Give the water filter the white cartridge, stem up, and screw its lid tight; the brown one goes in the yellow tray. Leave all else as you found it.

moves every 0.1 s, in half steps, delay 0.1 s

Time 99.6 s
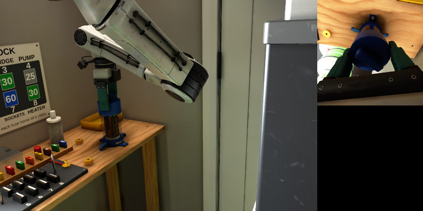C517 R455567474500600500516500599077e515536420

R500498500500468500500e516480507
R500498500500442500500
R500498500500414500500
R500498500500396500500
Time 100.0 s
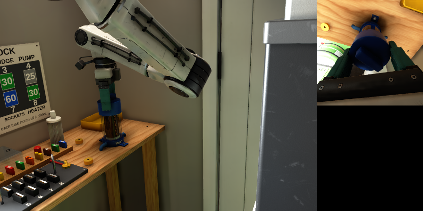C517 R455567474500600500487500599077e519530422

R500498500501390502500e533444520
R500498500501390502500e522460513
R500496500500390500500e512478508
R500496500500390500500e500500500
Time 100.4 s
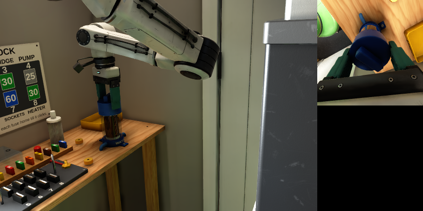C517 R455567474500600500421500561077e524522425

R500496500500388500500e500500500
R500496500500388500500e500500500
R500496500500388500500e500502500
R500496500500390500500e501498502
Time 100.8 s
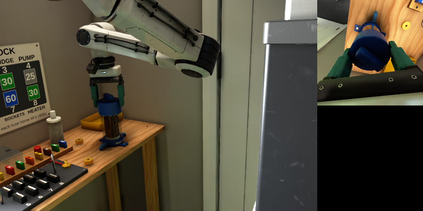C517 R455567474500600500401500486077e524523425

R500496500500390500500e499502498
R500496500500388500500e501496502
R500496500500388500500e498498501
R500496500500388500500e498500501
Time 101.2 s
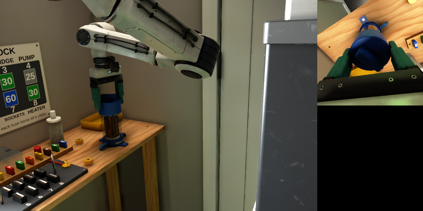C517 R455567474500600500441500419077e524522425

R500496500500390500500e500496503
R500496500500390500500e498502501
R500494500500388500500e500498503
R500494500500388500500e498500501
